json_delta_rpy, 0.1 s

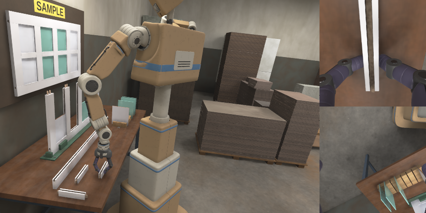R 171 -497 1293, 0 0 -100, 0 100 0, 126, tips 0 -74 146, 0 74 147. L 61 386 742, 0 0 -100, -80 -60 0, 11, tips 0 13 145, 0 -15 145. Base. Camera -730 975 1453, 58 -76 -30, -77 -63 11

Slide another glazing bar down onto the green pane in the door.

{"left": {"position": {"x": 0.3, "y": 0.1, "z": 3.4}, "grip": 0.00}}
